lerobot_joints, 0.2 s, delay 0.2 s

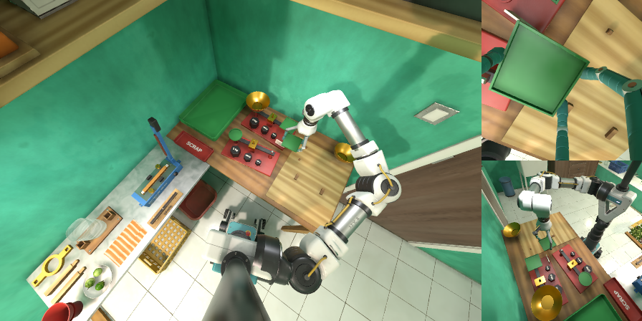R joints 105 38 -85 79 -87 105 -34, 605 -179 159, -1 -6 -100, -25 -97 6, 81, tips 0 -81 199, 25 15 205, -25 15 205. Torso joints 276. Camera 122 7 936, 37 11 -92, 26 -96 -1
{"j1.pos": 105.0, "j2.pos": 38.2, "j3.pos": -84.7, "j4.pos": 79.4, "j5.pos": -87.5, "j6.pos": 104.8, "j7.pos": -33.8, "grip.pos": 46, "thumb_x.pos": 0.0, "thumb_y.pos": -81.3, "thumb_z.pos": 199.3, "index_x.pos": 25.1, "index_y.pos": 15.4, "index_z.pos": 205.5, "middle_x.pos": -24.8, "middle_y.pos": 15.5, "middle_z.pos": 205.4, "t1.pos": 275.8}

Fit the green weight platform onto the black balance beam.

{"j1.pos": 107.6, "j2.pos": 33.6, "j3.pos": -88.5, "j4.pos": 87.8, "j5.pos": -81.9, "j6.pos": 100.9, "j7.pos": -23.3, "grip.pos": 38, "thumb_x.pos": 0.0, "thumb_y.pos": -64.1, "thumb_z.pos": 201.6, "index_x.pos": 20.0, "index_y.pos": 2.8, "index_z.pos": 203.5, "middle_x.pos": -19.6, "middle_y.pos": 3.0, "middle_z.pos": 203.4, "t1.pos": 274.3}
